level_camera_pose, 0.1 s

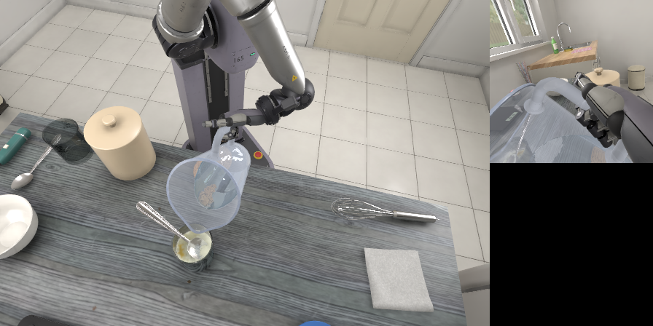R -30 476 322, -38 45 -81, -92 -7 39, 0, tips 46 84 66, 19 35 50, 5 37 44, -10 36 42. Camera 684, 3 85 52, 100 -4 0
R492619330462545419408493539000t500500500i500500500m500500500r500500500

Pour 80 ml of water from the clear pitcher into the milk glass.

R492616329463553423408492539000i500502499m500503500r500502498
